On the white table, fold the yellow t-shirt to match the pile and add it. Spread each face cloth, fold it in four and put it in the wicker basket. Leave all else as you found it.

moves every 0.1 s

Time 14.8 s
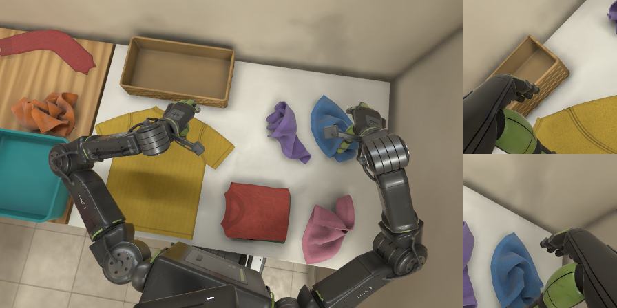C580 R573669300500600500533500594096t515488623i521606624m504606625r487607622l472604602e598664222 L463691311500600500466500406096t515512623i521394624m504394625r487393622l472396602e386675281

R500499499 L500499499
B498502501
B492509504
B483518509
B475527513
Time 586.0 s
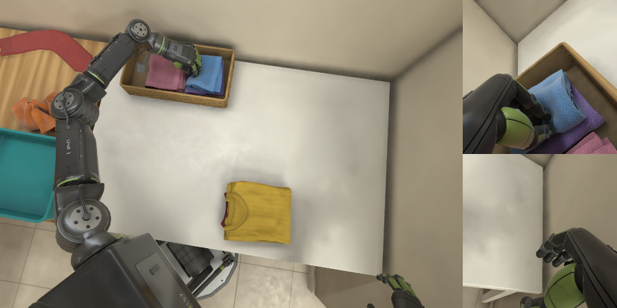C580 R589678195494600503546500589061t515509624i521584625m504585625r488585622l472587610e548650107 L463711367527596495405528516001t515465625i521448626m504450626r488450622l473451609e392662312

Lt506454473i497527486m501513492
Lt508450468i497530484m501514492
Lt508451468i497530483
Lm499515491
hold
hold
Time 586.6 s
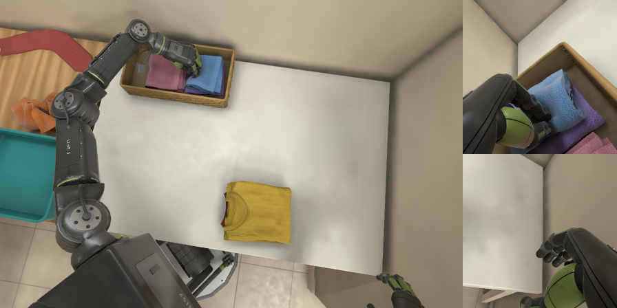C580 R589678195494600503546500589061t515509624i521584625m504585625r488585622l472587610e548650107 L463711367527596495405528516000t516463625i522448626m505449625r488453622l473451609e392662312

hold
L499497499500500499500
L498494499500500498500
L497493499500500497500
L497493499499500496500
L497493500499500497500
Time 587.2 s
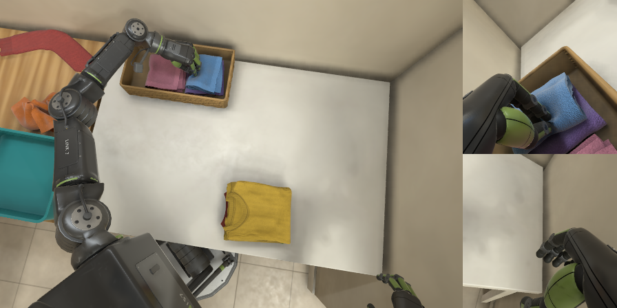C580 R589678195494600503546500589061t515509624i521584625m504585625r488585622l472587610e548650107 L462709367531595495406532516000t516463625i522448626m505449625r488453622l473451609e391662312

L497493500499500497500
L495494500500500497500
L493496500500500497500
L493497499
L493497500500500498500
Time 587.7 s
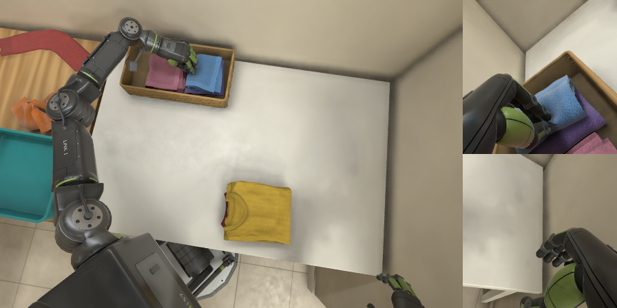C580 R589678195494600503546500589061t515509624i521584625m504585625r488585622l472587610e548650107 L460707367536593494408536516000t516462624i522448626m505449625r488453622l473451609e389662311

L494497500500500497500
L493497500
L493497500499500498500
L493496500499500498500
hold
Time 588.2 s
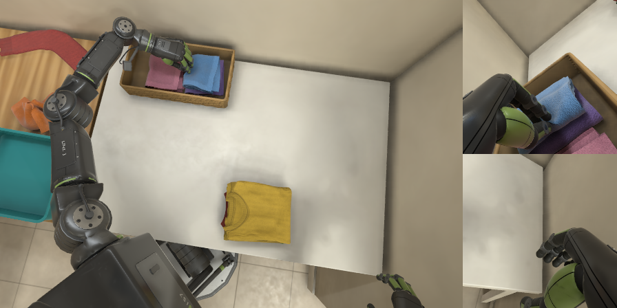C580 R589678195494600503546500589061t515509624i521584625m504585625r488585622l472587610e548650107 L457706368539592493410540515000t516462624i522448626m505449625r488453622l473451609e388662311

hold
hold
hold
L500495499
L500492499
L500490499
